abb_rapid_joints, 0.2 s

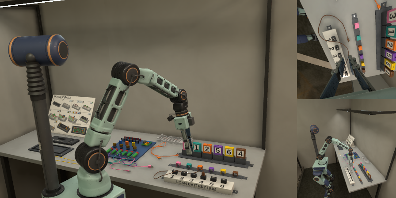R joints 17 26 8 97 -17 54 -103, 531 -143 1006, 4 -19 -98, 97 23 -1, 18. Torso joints 359. Base. Camera -633 -887 1644, 73 63 -26, 64 -77 -6
MoveAbsJ [16.6,26.0,8.1,97.3,-17.4,54.3,-103.1], vmax, fine, tool0;
g_MoveTo 18.2;
Set_torso [359.5];
Set_base [0.0,0.0,0.0];

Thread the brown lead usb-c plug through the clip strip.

MoveAbsJ [-2.6,27.8,0.4,105.6,-37.7,48.3,-75.1], vmax, fine, tool0;
Set_base [-0.2,0.0,0.0];
